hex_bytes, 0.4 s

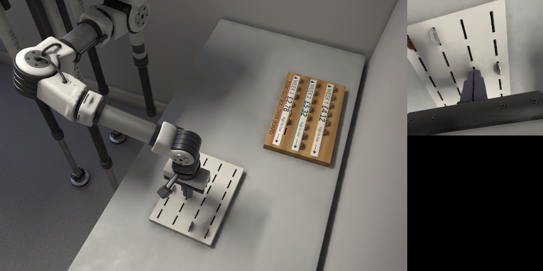R -41 942 490, 0 100 1, -91 0 41, 1. Base. Camera 978, 0 81 59, 100 0 0

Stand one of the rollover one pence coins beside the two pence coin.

71677D633800800800FFF800800800
